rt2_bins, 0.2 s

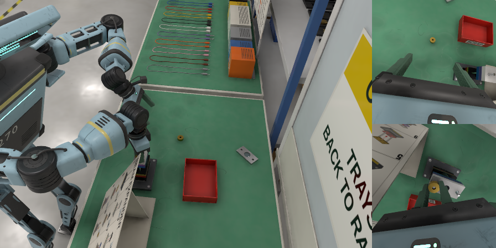R 516 91 159, 0 0 -100, -74 67 0, 25. L 456 317 158, 60 14 -79, 23 -97 0, 103. Base. Camera 874 -534 1041, -20 68 -71, 95 32 4

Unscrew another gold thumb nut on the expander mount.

0 128 128 128 128 128 142 206 128 128 128 128 128 128 17 128 128 128
